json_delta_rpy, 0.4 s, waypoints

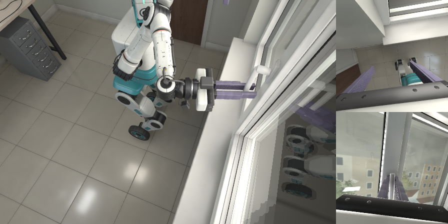R 587 -345 1324, 95 32 0, -32 95 2, 18. L 405 240 1260, 0 0 -100, 0 -100 0, 128. Camera 482 -755 1827, -18 44 -88, 93 36 -1

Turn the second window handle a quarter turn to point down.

{"right": {"position": {"x": 2.2, "y": 12.8, "z": -1.0}, "rotation": {"roll": 2.9, "pitch": 0.5, "yaw": 1.4}, "grip": 0.30}, "left": {"position": {"x": 0.5, "y": 1.5, "z": -0.6}, "rotation": {"roll": -0.1, "pitch": 0.0, "yaw": 0.0}}}
